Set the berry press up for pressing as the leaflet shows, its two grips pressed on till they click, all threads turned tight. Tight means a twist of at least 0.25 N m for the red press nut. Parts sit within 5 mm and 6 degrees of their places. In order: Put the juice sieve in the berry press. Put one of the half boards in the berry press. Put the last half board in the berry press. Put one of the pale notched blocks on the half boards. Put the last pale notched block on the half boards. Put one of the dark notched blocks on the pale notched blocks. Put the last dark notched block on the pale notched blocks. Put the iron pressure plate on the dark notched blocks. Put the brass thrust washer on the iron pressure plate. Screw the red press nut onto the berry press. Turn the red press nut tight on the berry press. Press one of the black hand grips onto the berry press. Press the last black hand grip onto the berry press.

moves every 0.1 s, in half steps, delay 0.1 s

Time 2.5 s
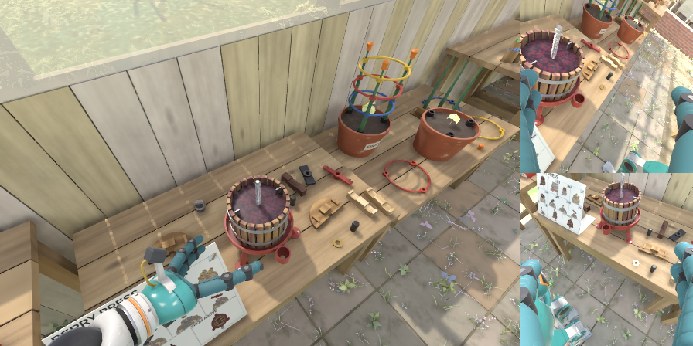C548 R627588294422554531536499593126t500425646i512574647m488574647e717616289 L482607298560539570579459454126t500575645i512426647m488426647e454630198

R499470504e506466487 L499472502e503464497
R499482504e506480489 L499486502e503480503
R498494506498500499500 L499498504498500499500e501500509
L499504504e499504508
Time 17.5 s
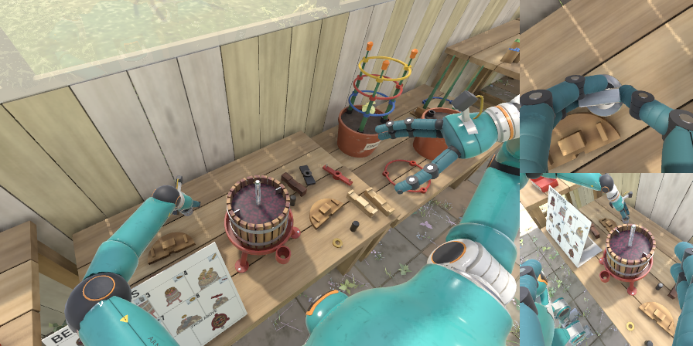C548 R564584335417555509510500599126t500425646i512574647m488574647e653611351 L431681376491587549599512497021t500520644i512493641m488470647e431607276

L514400458498492499500
L515400460500494500500e490434457
L518402459499494502500e496434459
L522404457497492501500
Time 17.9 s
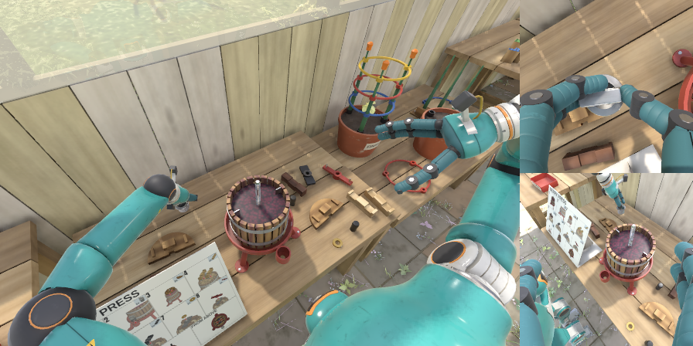C548 R564584335417555509510500599126t500425646i512574647m488574647e653611352 L434660367488587548599513503022t500521644i512493641m488470647e429593266

L531408454497492501500t500480492i500499501
L543418450497492501500
L558428445497490501500
L570440443499490502500e512452472
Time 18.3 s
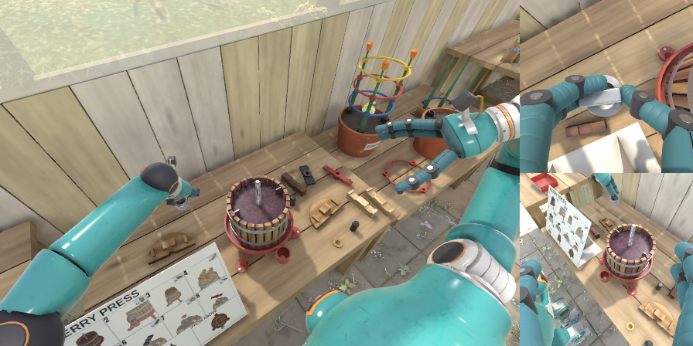C548 R564584335417555509510500599126t500425646i512574647m488574647e653611351 L444642356484587546599513510022t500521644i512492642m488470647e429582258

L578456444499492502500i500501499e515456478
L587472445497492501500e517462490
L592486446497492501500e519468501
L595492448498492499500e524470511
